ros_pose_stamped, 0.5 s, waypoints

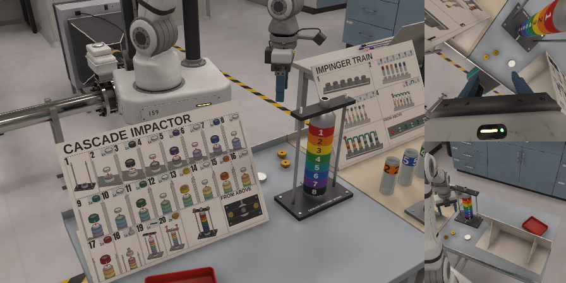R 380 271 235, 0 1 -100, 85 -53 0, 73. Base. Camera 1304 -193 683, -83 24 -51, 30 95 -3
pose: {position: {x: 0.3800, y: 0.2707, z: 0.2345}, orientation: {x: -0.874, y: -0.486, z: -0.005, w: 0.005}}
gripper: {position: 0.0731}
base: {forward: 0.0000, left: 0.0000, turn_left: 0.000}

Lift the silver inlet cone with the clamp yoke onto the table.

pose: {position: {x: 0.4748, y: 0.2745, z: 0.3111}, orientation: {x: -0.681, y: -0.733, z: -0.004, w: 0.000}}
base: {forward: -0.0001, left: 0.0000, turn_left: 0.000}
